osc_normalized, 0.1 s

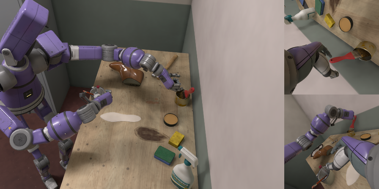R 371 250 206, -78 45 -44, 48 87 3, 23, tips 15 20 124, 15 73 125, 7 44 74, -10 40 66. L 630 588 221, 40 86 -33, -73 51 45, 39, tips 15 -10 125, 15 -83 126, 7 -43 74, -10 -40 66. Camera 1106 -321 1146, -44 54 -72, 75 66 5

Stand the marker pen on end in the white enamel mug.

done
